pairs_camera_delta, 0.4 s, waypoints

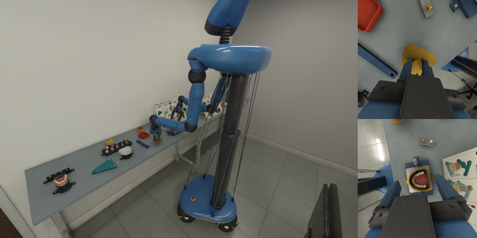R -38 7 1501, -30 95 9, -74 -29 60, 94. L -201 175 1323, 2 78 63, 99 5 -10, 29. Base. Camera 1622, 1 -91 -41

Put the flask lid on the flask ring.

R: position x=+0 y=+0 z=+0 rotation rx=+0.0 ry=+0.4 rz=+0.3 | L: position x=+0 y=-25 z=-11 rotation rx=+0.6 ry=+0.4 rz=+0.5 grip=-9 | base forward=+0 left=+0 turn_left=+0.0
